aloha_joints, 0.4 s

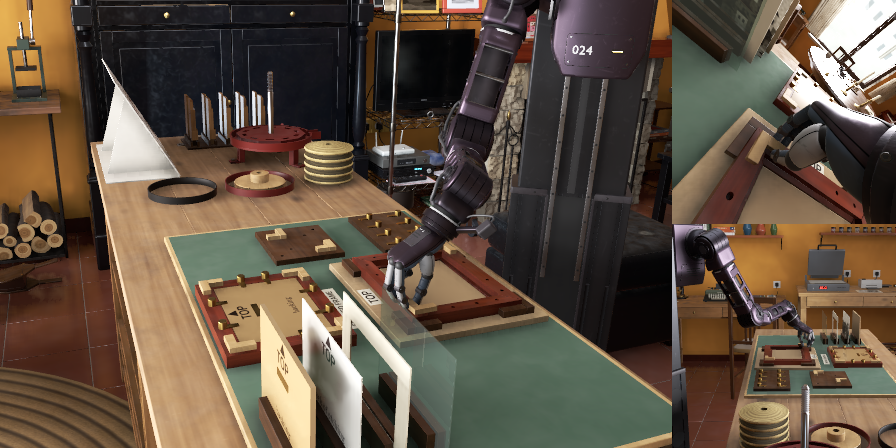R joints 21 12 -10 75 -19 -75 66, 542 -272 57, 5 1 -100, 57 -82 2, 9, tips 12 27 104, 20 49 106, 5 49 105, -8 36 47, -18 35 43. Torso joints 852. Base. Camera 1566 -136 568, -91 -23 -35, -25 97 2
[0.368, 0.212, -0.178, 1.310, -0.324, -1.300, 1.157, 0.12, 0.012, 0.027, 0.104, 0.020, 0.049, 0.106, 0.005, 0.049, 0.105, -0.008, 0.036, 0.047, -0.018, 0.035, 0.043, 0.852, 0.000, 0.000, 0.000]

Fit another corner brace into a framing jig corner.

[0.368, 0.212, -0.178, 1.311, -0.324, -1.301, 1.156, 0.20, 0.012, 0.023, 0.105, 0.020, 0.053, 0.106, 0.005, 0.054, 0.105, -0.008, 0.036, 0.046, -0.018, 0.035, 0.043, 0.852, 0.000, 0.000, 0.000]
